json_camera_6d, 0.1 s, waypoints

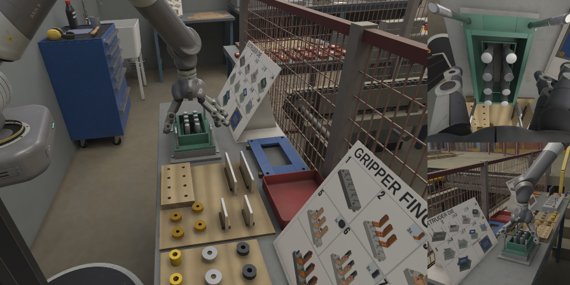R -75 -62 1035, 5 85 53, 99 -12 10, 152, tips 0 -92 177, 30 123 159, 0 90 178, -30 119 162. Base. Camera 1427, -4 -85 -53
{"arm": {"position": [-0.075, -0.062, 1.035], "rotation": [-0.152, -0.517, 0.843, 0.987, -0.125, 0.101], "gripper": 0.152, "thumb": [0.000, -0.092, 0.177], "index": [0.030, 0.123, 0.159], "middle": [0.000, 0.090, 0.178], "ring": [-0.030, 0.119, 0.162]}, "base": [0.000, 0.000, 0.000]}

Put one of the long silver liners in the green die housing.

{"arm": {"position": [-0.070, -0.100, 0.994], "rotation": [-0.143, -0.516, 0.844, 0.989, -0.115, 0.097], "gripper": 0.152, "thumb": [0.000, -0.093, 0.176], "index": [0.030, 0.125, 0.157], "middle": [0.000, 0.091, 0.178], "ring": [-0.030, 0.125, 0.157]}, "base": [0.000, 0.000, 0.000]}
